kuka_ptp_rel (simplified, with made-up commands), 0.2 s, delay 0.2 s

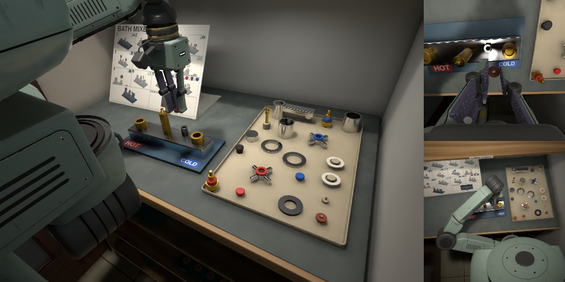R joints -85 108 54 126 53 105 127, 515 76 153, 0 0 -100, 0 -100 0, 18. Torso joints 582. Base. Camera 154 -286 403, 65 48 -59, 55 -83 -9

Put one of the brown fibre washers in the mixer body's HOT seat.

PTP_REL {A1 -4.72, A2 -0.37, A3 2.15, A4 -2.24, A5 2.31, A6 0.00, A7 7.82}
GRIP(16.7)
